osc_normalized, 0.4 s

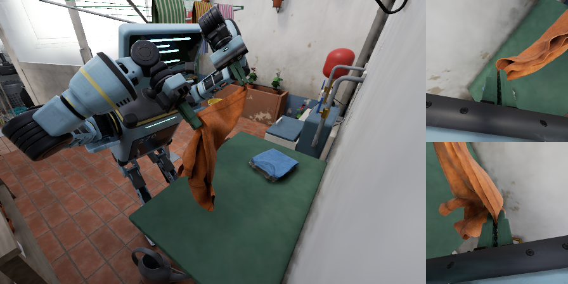R 551 -117 1170, 71 16 -69, 71 -15 69, 4. L 538 102 1241, 67 1 -74, -63 -52 -58, 3. Base. Camera 890 -416 1409, -57 62 -55, 72 69 3

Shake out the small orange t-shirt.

[0.042, -0.027, 0.146, -0.149, -0.013, 0.074, 0.97, -0.006, 0.020, -0.017, 0.232, -0.027, -0.194, 0.90, 0.000, 0.000, 0.000]
